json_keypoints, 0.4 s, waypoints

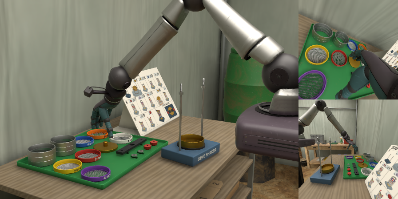R 656 57 145, 0 0 -100, 90 -44 0, 96, tips 16 -18 120, 21 111 121, 4 113 122, -13 113 119, -27 105 102. Base. Camera -113 1058 551, 48 -84 -23, -87 -50 0
{"arm": {"points": [656.2, 56.9, 264.5, 603.7, 82.8, 144.8, 707.7, 31.4, 144.3], "thumb": [15.6, -18.0, 120.2], "index": [20.8, 111.4, 120.9], "middle": [3.7, 112.5, 122.2], "ring": [-12.9, 112.9, 118.6], "little": [-27.3, 105.0, 101.7]}, "base": [0.0, 0.0, 0.000]}

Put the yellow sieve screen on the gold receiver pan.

{"arm": {"points": [758.5, 139.6, 170.6, 708.3, 168.8, 50.6, 808.7, 110.7, 50.5], "thumb": [15.4, -18.1, 120.2], "index": [20.7, 111.4, 120.9], "middle": [3.7, 112.5, 122.1], "ring": [-12.8, 113.6, 118.6], "little": [-28.2, 107.9, 99.1]}, "base": [-0.1, 0.0, 0.000]}
